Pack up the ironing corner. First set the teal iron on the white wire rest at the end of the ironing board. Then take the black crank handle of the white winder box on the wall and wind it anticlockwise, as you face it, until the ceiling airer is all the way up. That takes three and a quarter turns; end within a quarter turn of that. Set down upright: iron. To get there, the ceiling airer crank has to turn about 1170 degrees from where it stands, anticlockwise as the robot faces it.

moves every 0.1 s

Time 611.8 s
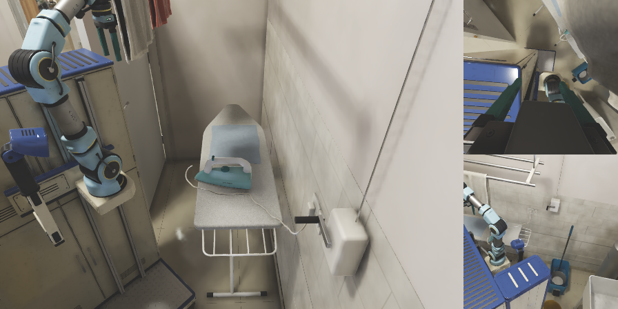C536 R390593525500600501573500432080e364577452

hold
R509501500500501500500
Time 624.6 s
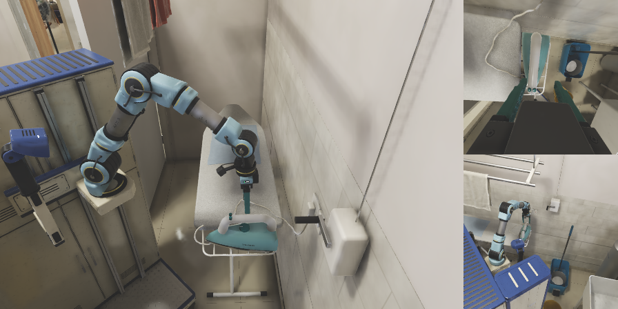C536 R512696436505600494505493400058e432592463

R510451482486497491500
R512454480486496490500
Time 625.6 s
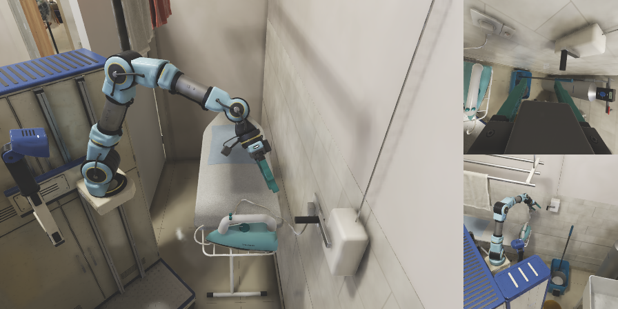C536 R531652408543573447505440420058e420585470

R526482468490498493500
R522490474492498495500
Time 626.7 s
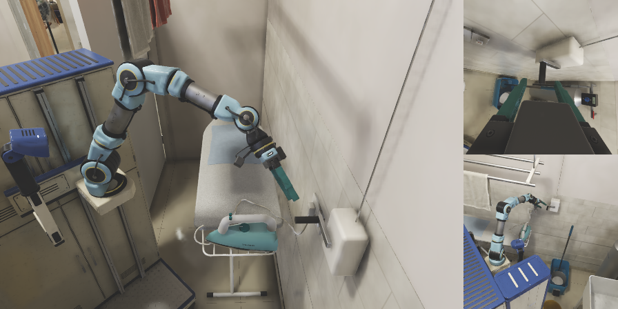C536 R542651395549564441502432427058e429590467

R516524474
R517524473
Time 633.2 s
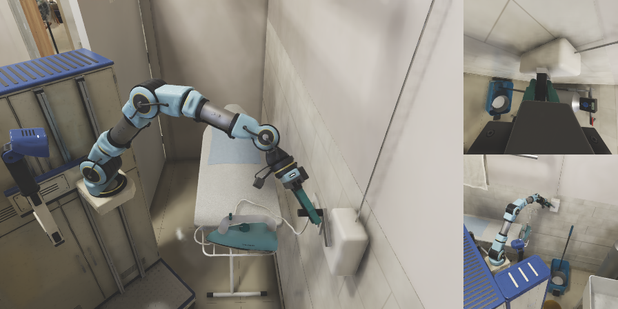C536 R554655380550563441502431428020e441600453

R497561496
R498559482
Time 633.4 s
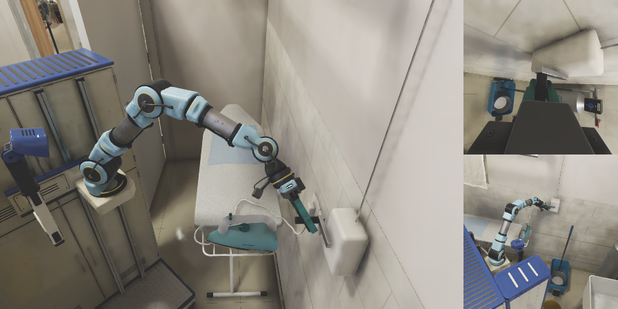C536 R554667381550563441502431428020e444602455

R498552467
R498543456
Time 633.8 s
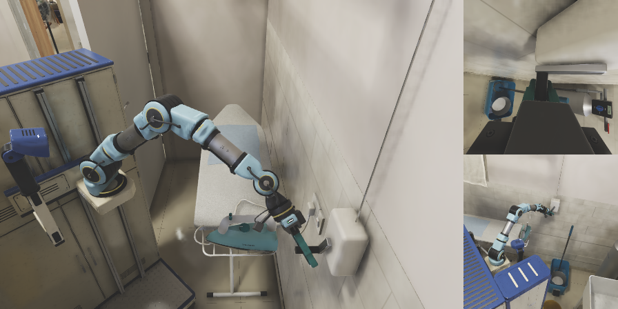C536 R554684365549564441502431427020e450612446

R500500440
R501484443
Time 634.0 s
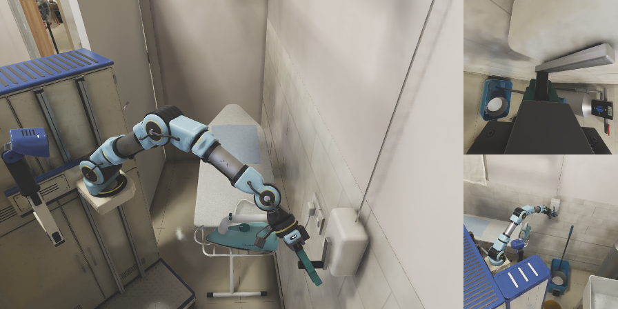C536 R554685354549564441502431427020e450616437

R501466454
R502452469
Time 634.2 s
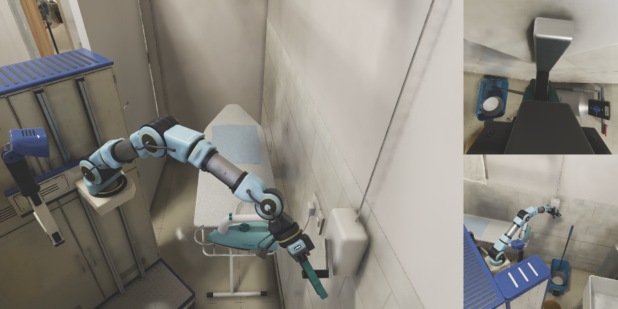C536 R554680344549564441503431427020e449619429

R502440489
R501437507
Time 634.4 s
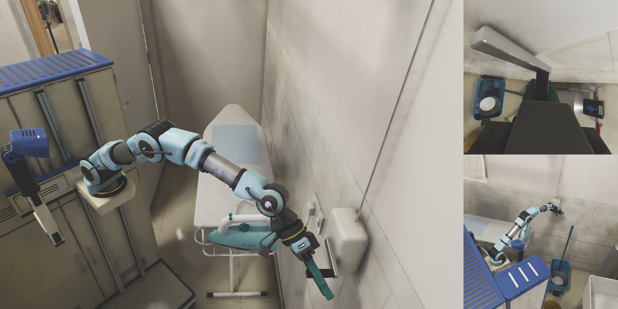C536 R554669340549564440502431428020e448620426

R500439524e491482508
R499447536
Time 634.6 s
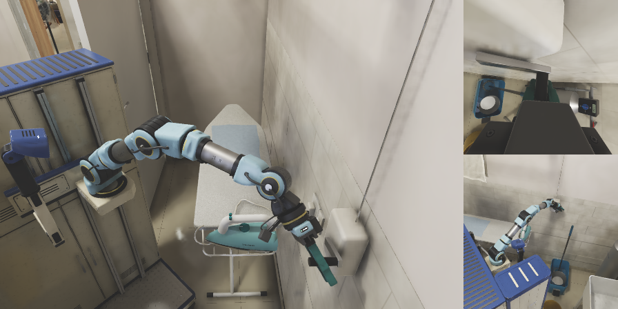C536 R554661342549564441502431427020e446616427

R499458548
R499471557
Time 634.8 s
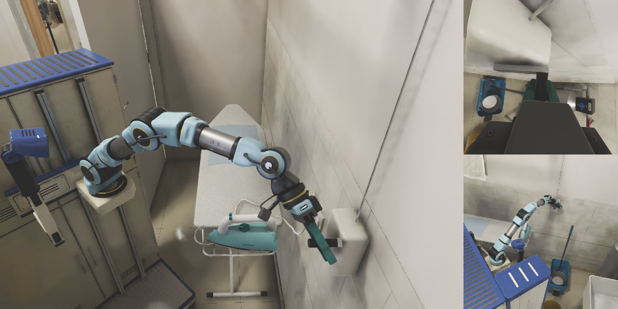C536 R554649352548564441502431428020e444611432

R498487562
R498502562
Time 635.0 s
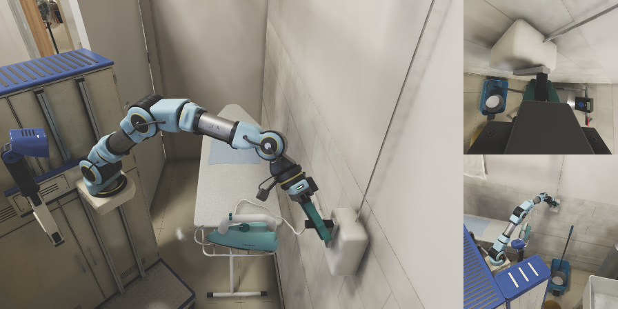C536 R554646363549564441502431428020e441605439

R497521555
R497537545
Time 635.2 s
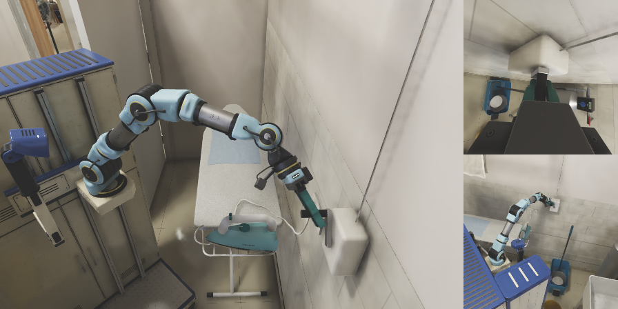C536 R554649374549563440502431428020e440601447

R497551527
R497559508
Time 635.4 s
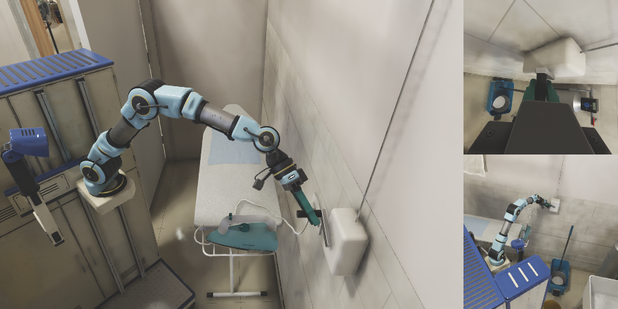C536 R554658381549563441502431428020e440600451

R498560489
R498556476
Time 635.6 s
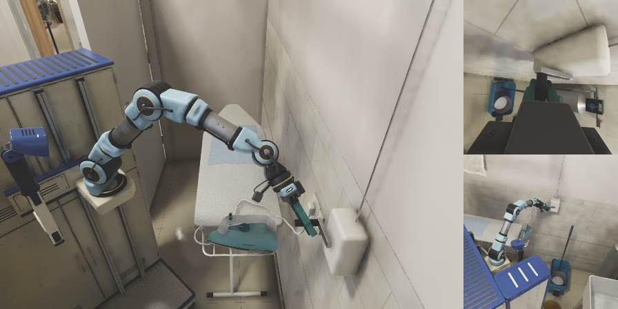C536 R554670380550564441502431428020e444603452

R498548461
R498538453
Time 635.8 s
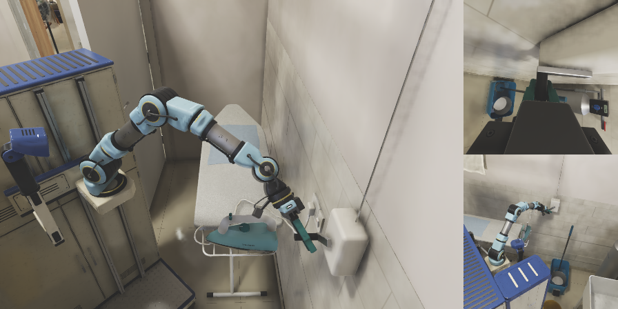C536 R554680373550564441502431428020e447607449

R499523455
R499512464
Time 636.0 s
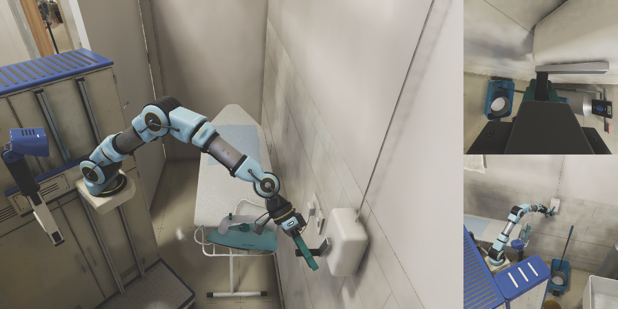C536 R554684366549564441502431428020e449611443

R499506477
hold
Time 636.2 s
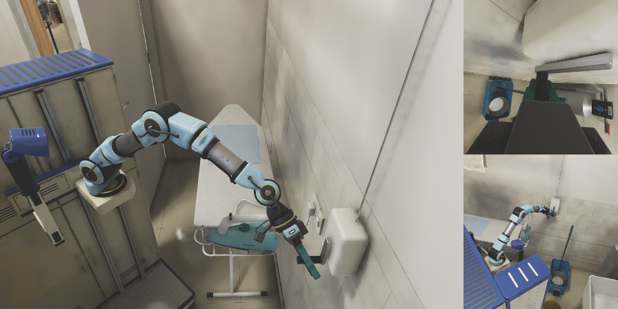C536 R554685361549564441502431428020e450613440

hold
hold
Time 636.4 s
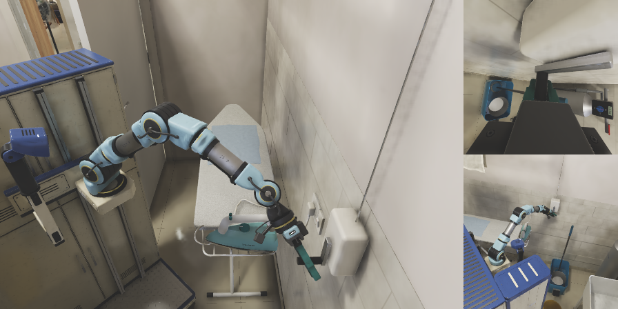C536 R554685360549564441502431427020e450613440

R498504495501500501536
hold
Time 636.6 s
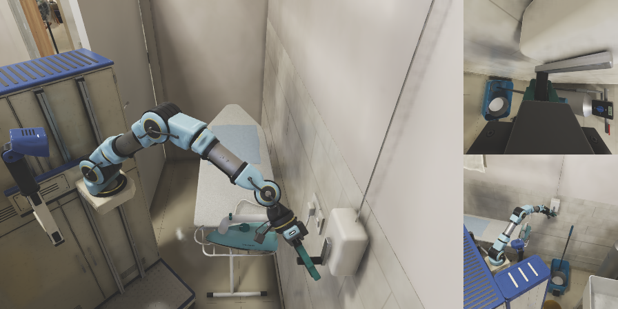C536 R554685360549564441502431427020e450613439

hold
R499498502
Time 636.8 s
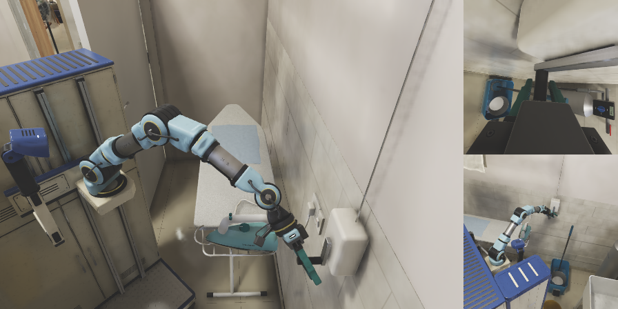C536 R554687358549565441503432427040e450614438

R492491508
R484483515
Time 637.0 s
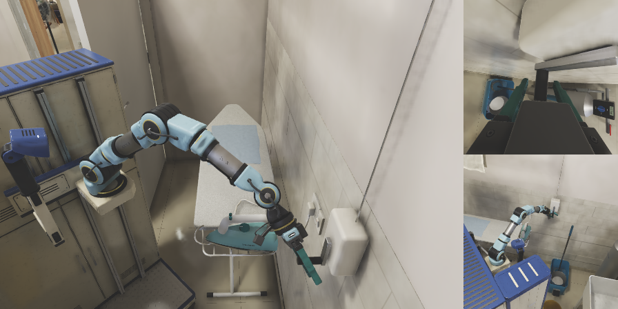C536 R553685360549565442503432427056e449612439

R473478519e478470518
R466477520e472467520
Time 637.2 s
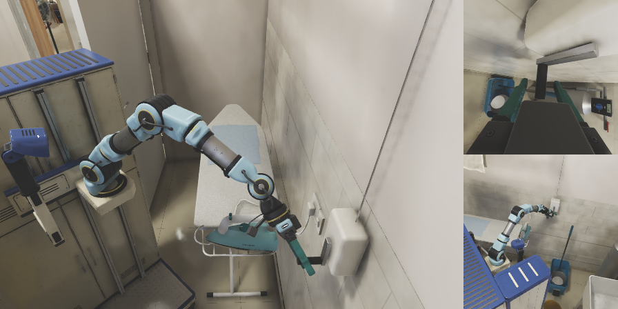C536 R548681364549565442503432427056e444606443

R463480516e472469519
R465486513e474475516
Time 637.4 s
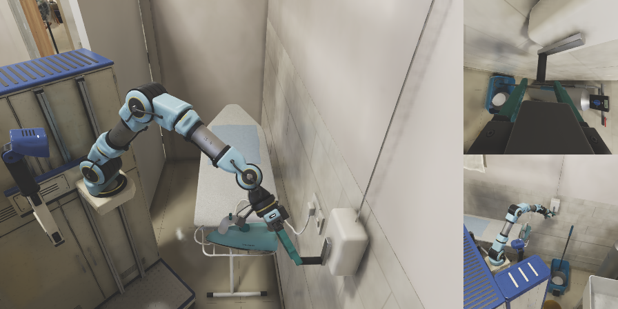C536 R540676368549565441503432427056e438599448

R470491508e479481511
R477494505e484487508
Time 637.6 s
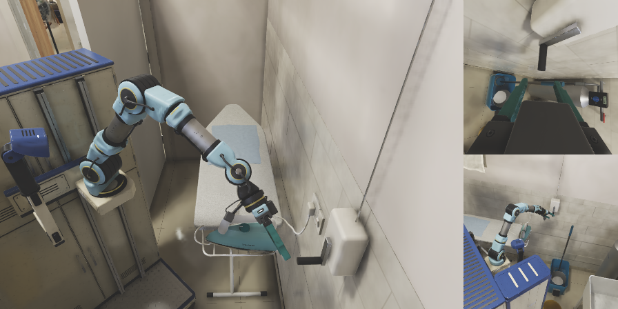C536 R533674369549565442503432427056e433595450

R487496502e492493504
Re497498501
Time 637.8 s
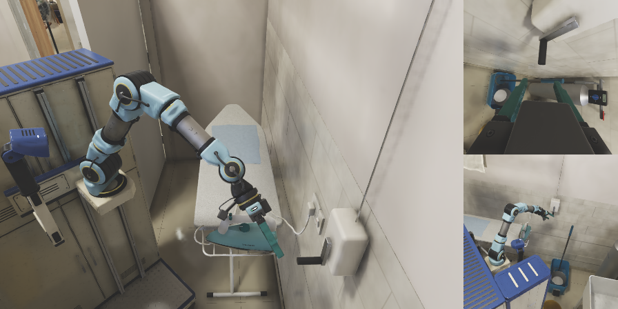C536 R530674370549565441503432427056e431593451

hold
hold
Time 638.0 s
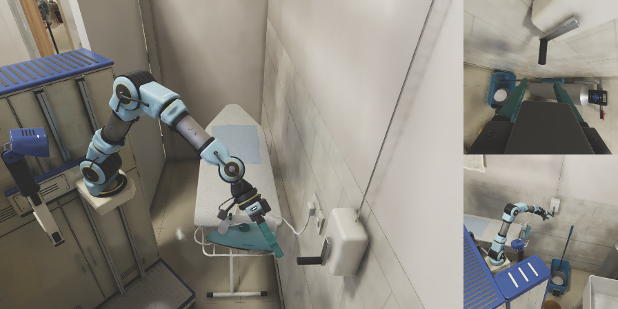C536 R530674370549565442503432427056e431593451

hold
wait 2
R500500499
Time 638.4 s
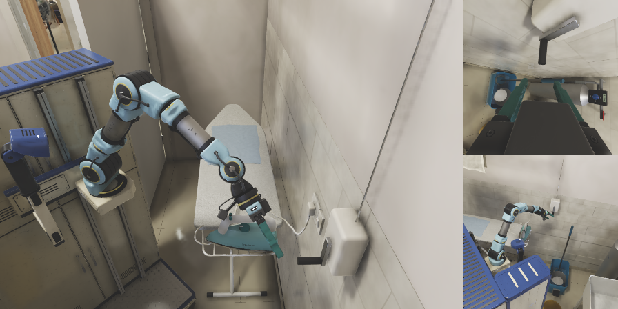C536 R530674370549565442503432427056e431593451

hold
hold
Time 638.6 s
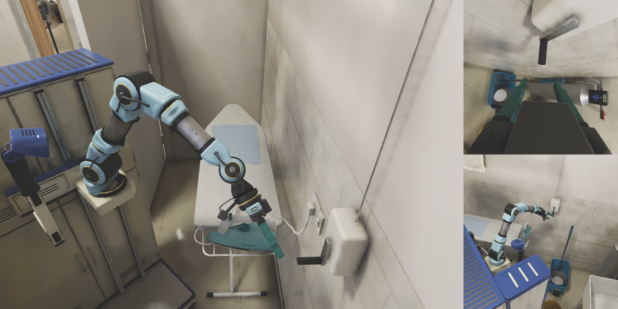C536 R530674370549565442503432427056e431593451

hold
hold
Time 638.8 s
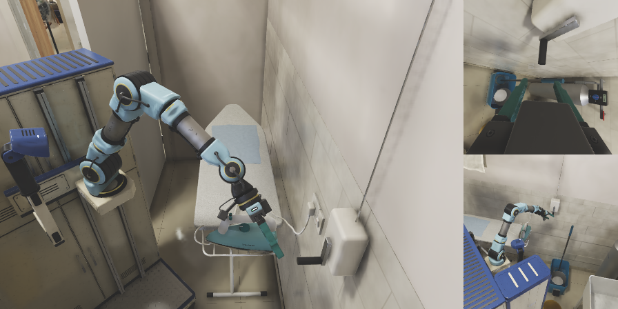C536 R530674370549565442503432427056e431593451

hold
hold
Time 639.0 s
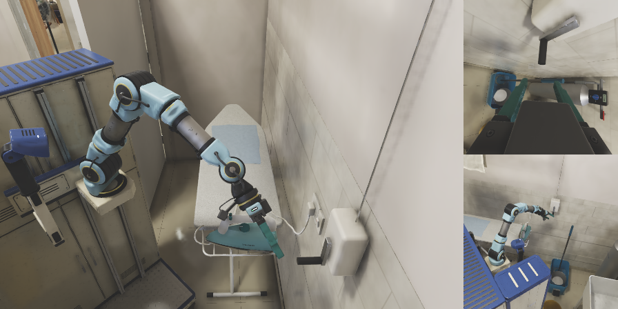C536 R530674370549565442503432427056e431593451

hold
hold
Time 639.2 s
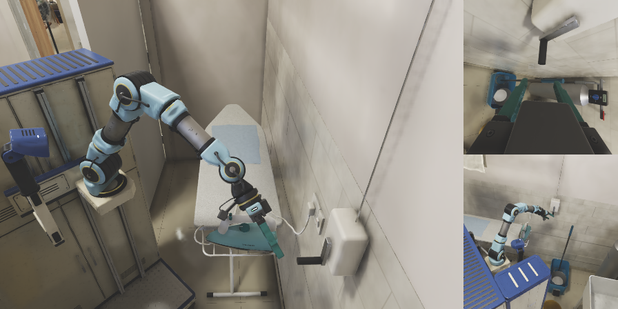C536 R530674370549565442503432427056e431593451

done
